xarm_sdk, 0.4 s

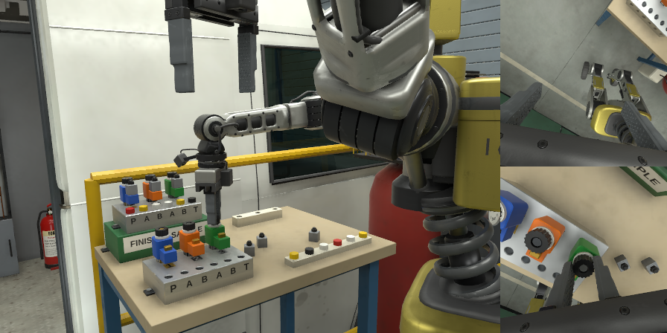R 492 -53 122, 0 0 -100, 38 -93 0, 27. L 225 257 412, 0 0 -100, 0 -100 0, 110. Base. Camera -66 637 391, 54 -82 -17, -84 -55 -2
right.set_servo_cartesian([492.1, -53.2, 121.5, -180.0, 0.1, 22.2])
right.set_gripper_position(206)
left.set_servo_cartesian([224.9, 257.2, 412.0, 179.9, -0.1, 0.1])
left.set_gripper_position(850)
base.move(0.0, 0.0, 0.0)

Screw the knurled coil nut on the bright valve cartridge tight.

right.set_servo_cartesian([493.1, -53.6, 121.7, -180.0, 0.1, -30.8])
right.set_gripper_position(148)
left.set_servo_cartesian([225.1, 257.1, 411.9, 179.9, -0.1, 0.1])
